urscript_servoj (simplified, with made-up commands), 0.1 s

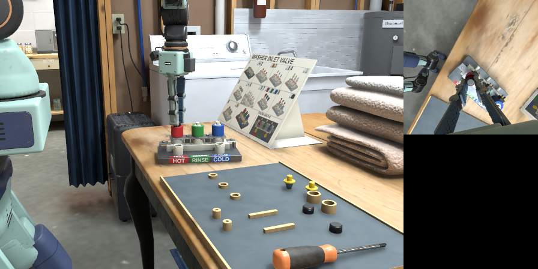R joints -7 49 44 101 137 -49 112, 419 316 876, -1 0 -100, 66 75 0, 20. Torso joints 374. Camera 160 -765 1112, 28 93 -25, 96 -29 0
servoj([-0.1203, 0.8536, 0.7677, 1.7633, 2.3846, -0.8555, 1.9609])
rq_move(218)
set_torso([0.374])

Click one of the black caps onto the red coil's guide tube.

servoj([-0.1285, 0.8746, 0.7543, 1.7559, 2.3740, -0.8447, 1.9638])
rq_move(232)
